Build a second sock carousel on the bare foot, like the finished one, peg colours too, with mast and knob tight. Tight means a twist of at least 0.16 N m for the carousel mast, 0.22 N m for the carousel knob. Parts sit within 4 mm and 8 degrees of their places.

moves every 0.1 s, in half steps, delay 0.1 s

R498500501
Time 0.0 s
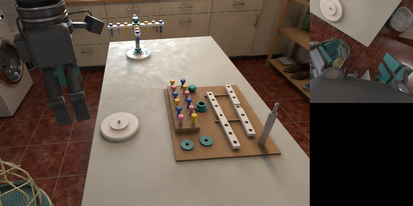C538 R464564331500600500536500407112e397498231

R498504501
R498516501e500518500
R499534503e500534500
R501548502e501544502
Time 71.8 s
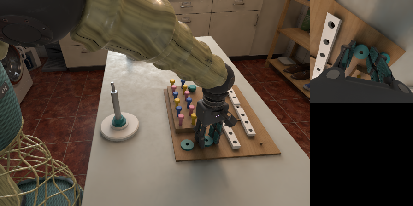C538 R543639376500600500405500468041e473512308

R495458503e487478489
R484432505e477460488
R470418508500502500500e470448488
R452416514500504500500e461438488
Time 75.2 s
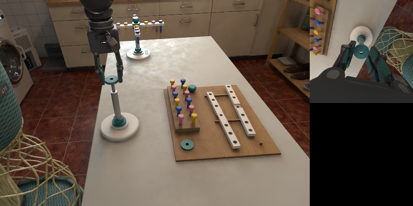C538 R467590396500600500402500480041e428460307

R500510500
R500510500
R498510501
R498510501
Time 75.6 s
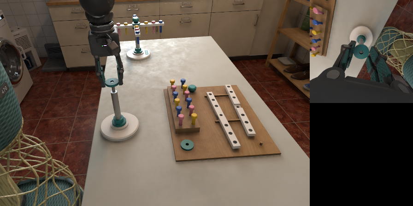C538 R467592396500600500402500480041e429461309

R500510500
R500500500
hold
hold
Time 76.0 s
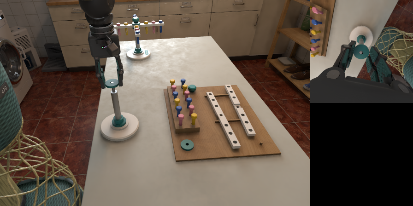C538 R467593396500600500402500480041e429461309

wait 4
R500498500
R500496500
hold
R501498502
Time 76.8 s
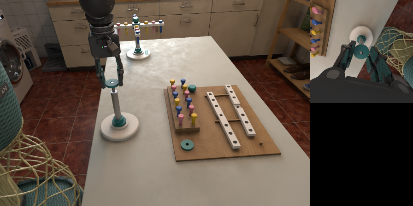C538 R467592396500600500402500480041e429460309

R501502502
R501506502
R498510501
R498510501
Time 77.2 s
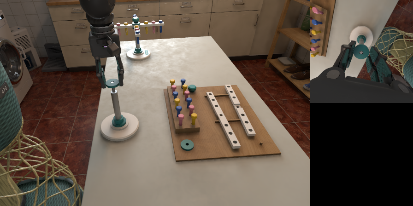C538 R467593396500600500402500480041e429461310

R500510500
R500510500
R500512500
R500510500
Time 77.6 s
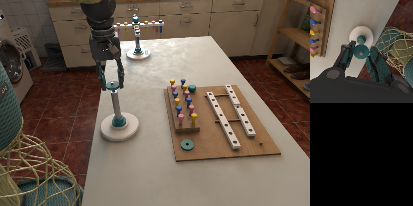C538 R467596396500600500402500480041e430461312

R501510502
R500510500
R500510500
R498510501e508506502
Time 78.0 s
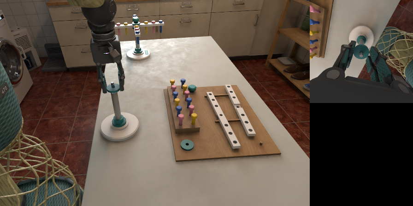C538 R467598396500600500402500480041e431461313

R498510501
R501508502
R501506502
R500500500
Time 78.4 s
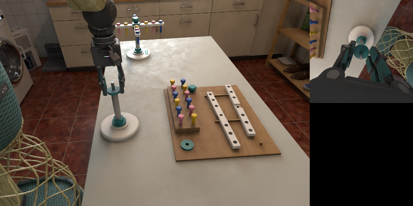C538 R467600396500600500402500480041e432462313

hold
hold
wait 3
R500500500500500500513
hold
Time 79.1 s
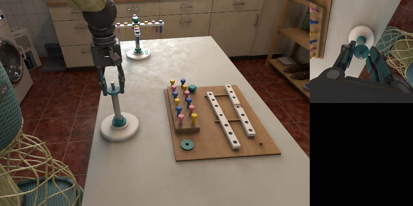C538 R467600396500600500402500480041e432462313

hold
hold
R499496503
R498478501
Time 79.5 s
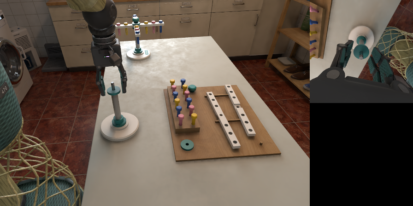C538 R467600396500600500402500480054e432462313

R500460500
R504448500e482492473
R513446502500500500482e487496473
R539458503e503504485
